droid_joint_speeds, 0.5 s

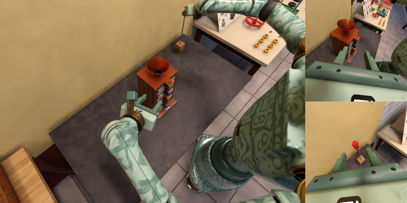R joints 73 66 -64 96 66 -105 112, 563 -537 327, 46 -61 -65, -80 -60 0, 60. L joints 66 35 -40 86 140 -97 -22, 523 104 388, -4 -86 -50, -100 5 0, 50. Torso joints 364. Base. Camera 407 351 895, 19 -43 -88, -92 -39 -1

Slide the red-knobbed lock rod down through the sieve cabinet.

[-0.03, -0.12, -0.01, -0.45, -0.23, 0.42, -0.33, 0.45, 0.00, 0.00, 0.00, 0.00, 0.00, 0.00, 0.00, 0.54, 0.000, 0.000, 0.000, 0.000]
